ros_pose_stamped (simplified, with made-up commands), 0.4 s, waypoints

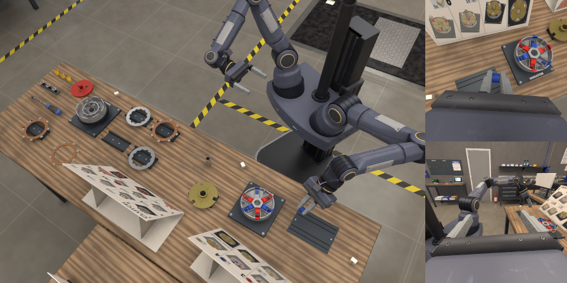R 344 -58 283, -31 95 -7, 94 32 9, 110. L 485 439 142, 59 -1 -81, -3 -100 -1, 17. Base. Camera 946 697 1329, -24 -49 -84, -84 53 -7
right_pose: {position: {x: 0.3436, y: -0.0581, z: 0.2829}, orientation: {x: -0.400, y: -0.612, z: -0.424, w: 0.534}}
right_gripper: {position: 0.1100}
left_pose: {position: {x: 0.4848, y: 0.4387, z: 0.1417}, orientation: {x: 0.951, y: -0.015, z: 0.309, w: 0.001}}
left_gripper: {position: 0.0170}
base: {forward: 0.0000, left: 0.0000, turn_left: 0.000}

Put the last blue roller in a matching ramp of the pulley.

right_pose: {position: {x: 0.3436, y: -0.0581, z: 0.2831}, orientation: {x: -0.400, y: -0.613, z: -0.425, w: 0.533}}
left_pose: {position: {x: 0.5251, y: 0.3524, z: 0.1477}, orientation: {x: 0.921, y: 0.195, z: 0.330, w: -0.070}}
left_gripper: {position: 0.0121}
